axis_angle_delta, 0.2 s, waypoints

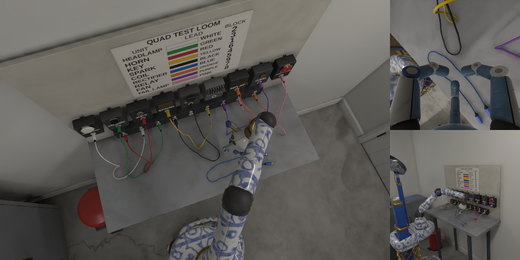R 492 -222 86, -6 47 -88, 12 -87 -47, 26, tips 0 -21 132, 18 10 133, -19 11 133. Base. Camera 260 15 1225, 30 -10 -95, -30 -95 0

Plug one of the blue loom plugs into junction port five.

position: -1.0 -0.3 -0.2; rotation: -0.15 0.01 0.99 10.6; gripper: 2.6; thumb: 0.0 -0.1 0.0; index: 0.0 0.0 0.0; middle: 0.0 0.0 0.0
base: 0.0 0.0 0.0
